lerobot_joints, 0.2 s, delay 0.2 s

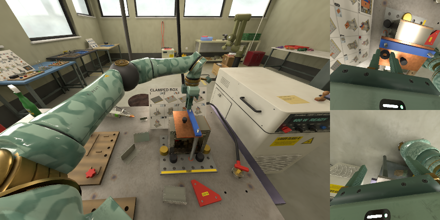R joints 49 120 -53 129 -101 84 -74, 267 -480 251, -1 0 -100, -91 42 1, 110. L joints 108 24 -101 58 -114 109 -56, 620 207 279, -1 1 -100, -81 -58 0, 26. Torso joints 310. Base. Head 33 37. Camera 150 47 610, 67 44 -60, 55 -84 0
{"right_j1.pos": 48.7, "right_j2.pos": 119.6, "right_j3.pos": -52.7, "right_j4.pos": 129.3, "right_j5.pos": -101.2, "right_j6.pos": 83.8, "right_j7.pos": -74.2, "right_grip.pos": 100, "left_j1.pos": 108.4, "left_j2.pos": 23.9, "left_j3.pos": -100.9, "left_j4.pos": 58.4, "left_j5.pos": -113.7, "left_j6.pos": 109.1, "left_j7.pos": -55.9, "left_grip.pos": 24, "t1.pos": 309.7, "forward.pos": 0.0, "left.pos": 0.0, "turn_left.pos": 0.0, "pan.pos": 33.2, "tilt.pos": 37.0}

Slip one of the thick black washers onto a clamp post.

{"right_j1.pos": 48.7, "right_j2.pos": 119.6, "right_j3.pos": -52.7, "right_j4.pos": 129.3, "right_j5.pos": -101.1, "right_j6.pos": 83.7, "right_j7.pos": -74.2, "right_grip.pos": 100, "left_j1.pos": 107.9, "left_j2.pos": 24.2, "left_j3.pos": -100.6, "left_j4.pos": 59.0, "left_j5.pos": -113.9, "left_j6.pos": 108.0, "left_j7.pos": -55.2, "left_grip.pos": 18, "t1.pos": 309.8, "forward.pos": 0.0, "left.pos": 0.0, "turn_left.pos": 0.0, "pan.pos": 33.2, "tilt.pos": 37.0}
